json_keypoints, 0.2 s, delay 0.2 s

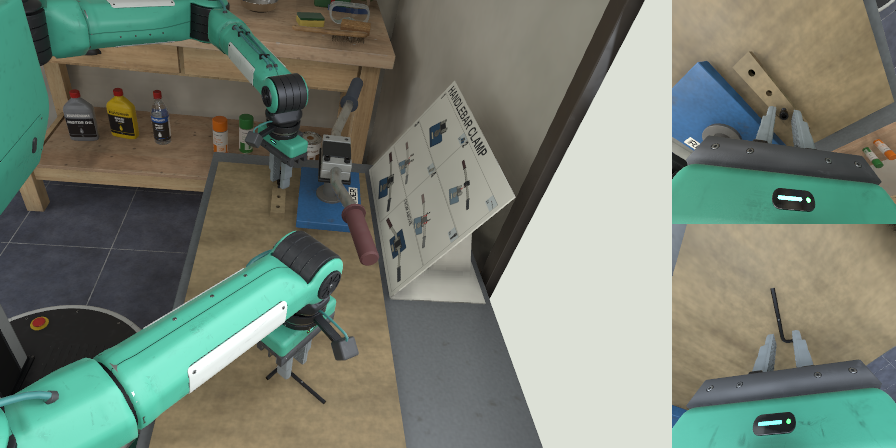R 622 -277 57, -1 -1 -100, -66 -75 1, 25. L 581 194 51, 0 1 -100, -68 73 0, 24. Base. Camera 588 -690 699, 11 75 -65, 99 -4 13
{"right": {"points": [622.2, -276.7, 176.7, 636.4, -260.5, 56.6, 606.7, -294.2, 56.9]}, "left": {"points": [580.5, 192.7, 170.7, 565.9, 209.8, 50.8, 595.8, 177.4, 50.6]}, "base": [0.0, 0.0, 0.000]}

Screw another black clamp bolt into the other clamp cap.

{"right": {"points": [622.5, -276.7, 176.6, 636.6, -260.5, 56.4, 606.9, -294.2, 56.7]}, "left": {"points": [580.6, 192.1, 170.8, 574.1, 200.5, 50.8, 587.8, 185.7, 50.7]}, "base": [0.2, 0.0, 0.000]}
